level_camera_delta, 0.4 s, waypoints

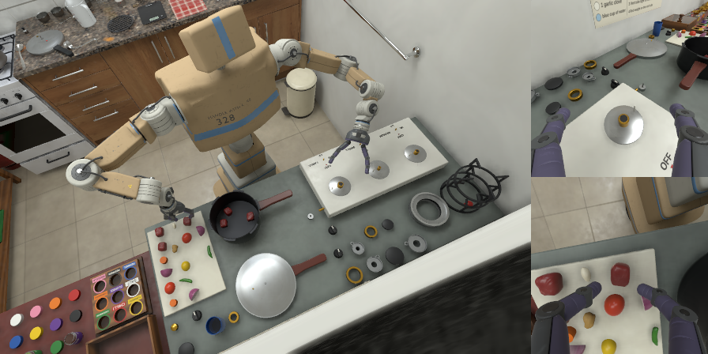R -452 1090 389, 0 100 0, 98 0 18, 46, tips 0 -32 146, 0 31 146. L 260 985 557, -32 53 -79, -93 0 37, 126, tips 0 75 146, 0 -74 147. Base. Camera 1970, -7 88 46, 100 8 0

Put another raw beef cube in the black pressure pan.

R501552501500505500501t500500500i500500500 L500500500500500500500i500500500 B500500500
